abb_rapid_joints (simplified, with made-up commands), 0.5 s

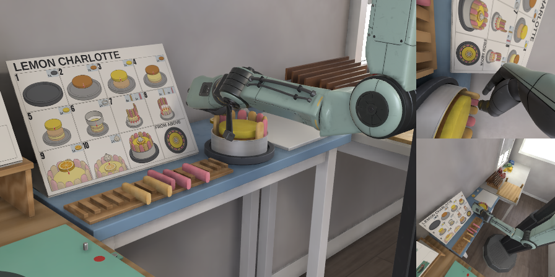R joints 64 -6 97 -50 -29 -13, 206 -534 114, -52 -71 -48, 76 -64 11, 7, tips 20 37 148, 21 75 150, 8 52 89, -13 49 79. Torso joints 777. Base. Camera 590 749 486, -26 -91 -32, -96 27 2
MoveAbsJ [64.2,-6.5,96.6,-50.1,-29.4,-12.9], v10, fine, tool0;
g_MoveTo 6.9;
Set_thumb [19.6,37.5,148.4];
Set_index [20.9,74.5,150.4];
Set_middle [8.3,52.4,88.6];
Set_ring [-13.4,48.8,79.5];
Set_torso [777.5];
Set_base [0.0,0.0,0.0];

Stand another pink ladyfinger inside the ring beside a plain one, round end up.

MoveAbsJ [64.1,-3.8,104.5,-23.9,-45.2,-43.6], v300, fine, tool0;
g_MoveTo 6.7;
Set_thumb [19.6,37.6,148.4];
Set_index [20.7,74.4,150.4];
Set_middle [8.3,52.5,88.8];
Set_ring [-13.5,48.8,79.7];
Set_base [0.2,0.0,0.0];
